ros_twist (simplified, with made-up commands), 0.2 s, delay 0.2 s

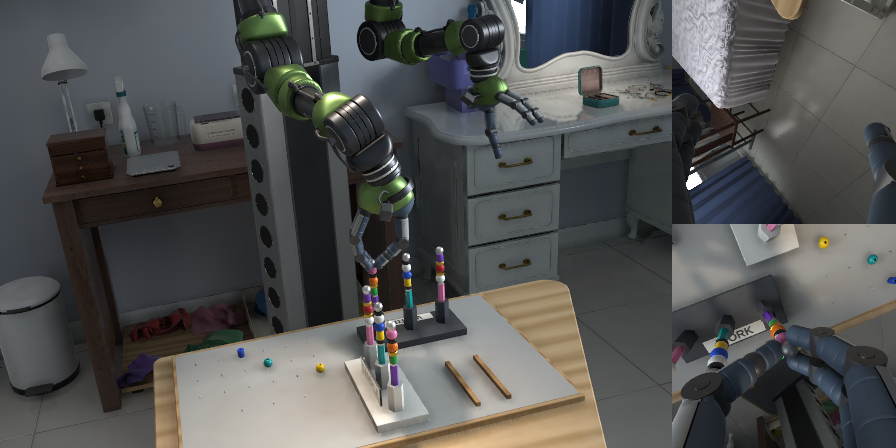R 583 -298 170, -14 -19 -97, -55 -80 23, 1, tips 0 -9 145, 12 10 147, -12 9 147. L 438 224 246, 66 0 -76, -75 6 -65, 126, tips 0 75 145, 12 -74 147, -12 -74 147. Base. Camera 1452 -957 670, -77 52 -37, 59 81 -9

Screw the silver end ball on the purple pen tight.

right_twist: {linear: {x: 0.004, y: -0.004, z: -0.001}, angular: {x: -0.01, y: 0.00, z: -0.66}}
right_gripper: {position: 0.000}
right_thumb: {thumb_x: 0.000, thumb_y: 0.000, thumb_z: 0.000}
right_index: {index_x: 0.000, index_y: 0.000, index_z: 0.000}
right_middle: {middle_x: 0.000, middle_y: 0.000, middle_z: 0.000}
left_twist: {linear: {x: 0.000, y: 0.000, z: 0.000}, angular: {x: 0.00, y: 0.00, z: 0.00}}
left_gripper: {position: 0.126}
left_thumb: {thumb_x: 0.000, thumb_y: 0.000, thumb_z: 0.000}
left_index: {index_x: 0.000, index_y: 0.000, index_z: 0.000}
left_middle: {middle_x: 0.000, middle_y: 0.000, middle_z: 0.000}
cmd_vel: {linear: {x: 0.000, y: 0.000}, angular: {z: 0.00}}
